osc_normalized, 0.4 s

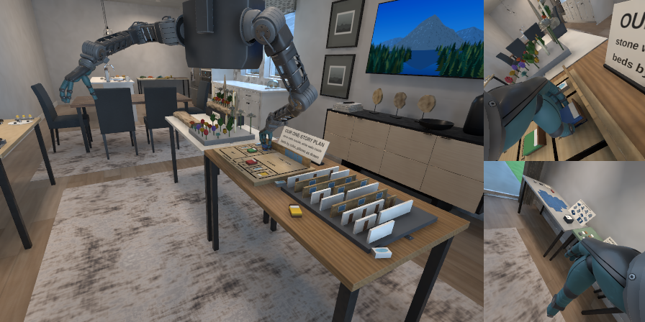R 391 -471 1207, 0 0 -100, 100 -1 0, 96, tips 15 -12 123, 21 106 124, 4 106 125, -13 107 122. L -413 49 872, -1 0 -100, 51 86 0, 35, tips 15 -19 125, 24 -69 125, 7 -69 125, -10 -43 56. Base. Camera 970 706 1366, -79 -48 -37, -52 85 2

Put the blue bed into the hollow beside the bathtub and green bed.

[0.000, 0.000, 0.000, 0.000, 0.000, 0.000, -1.00, 0.000, 0.000, 0.000, 0.000, 0.000, 0.000, 0.000, 0.000, 0.000, 0.000, 0.000, 0.000, 0.004, -0.009, -0.019, -0.012, -0.006, -0.041, 0.58, 0.000, 0.000, 0.000, 0.000, 0.000, 0.000, 0.000, 0.000, 0.000, 0.000, 0.000, 0.000, 0.000, 0.000, 0.000]
